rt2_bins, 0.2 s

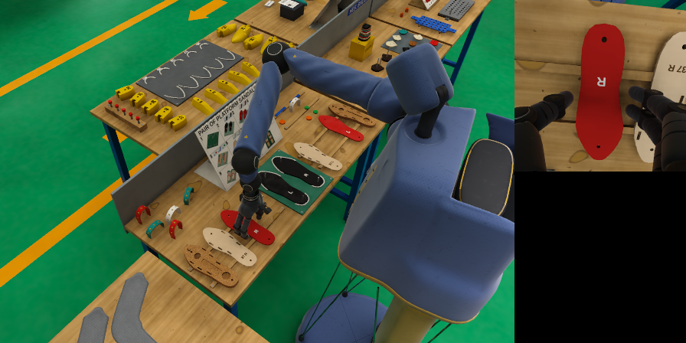R 535 37 40, 0 0 -100, 15 99 0, 81, tips 0 -52 177, 15 52 179, -15 51 178. Base. Camera 52 930 1484, 30 -59 -74, -89 -46 0

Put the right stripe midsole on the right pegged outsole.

0 128 128 118 128 128 128 157 128 136 128 128 120 128 128 120 128 128 128 128
